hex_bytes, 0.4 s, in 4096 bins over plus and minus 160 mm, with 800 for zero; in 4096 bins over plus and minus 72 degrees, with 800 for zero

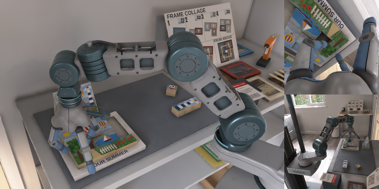R -168 597 560, 0 100 -2, -84 -1 -55, 44, tips 0 -32 158, 115 0 146, 0 31 157, -115 0 146. Camera 655, 3 58 81, 100 -5 0

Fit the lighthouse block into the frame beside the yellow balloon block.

7F760E7628078028DDAD080080080082F8007D08008008007DF8007E1
